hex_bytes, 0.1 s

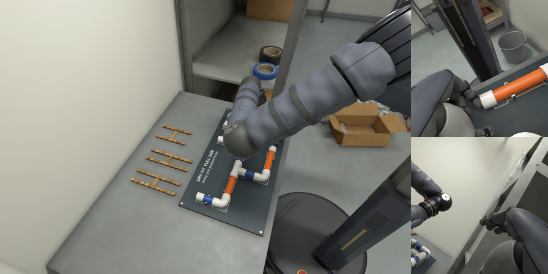R 466 549 736, -86 50 11, -50 -86 6, 96, tips 15 -12 123, 21 106 124, 4 106 125, -13 107 122, -28 104 102. L 220 668 584, -9 97 -24, -93 0 37, 18, tips 15 -24 124, 15 -70 125, 6 -43 74, -10 -40 66, -21 -39 60. Camera 700, -1 73 68, 100 1 0

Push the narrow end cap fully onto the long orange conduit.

80080080080080080000080080080080080080080080080080080080080080080082E7FC80E7FA805800CEF800800800800800800800800800800800800800800800
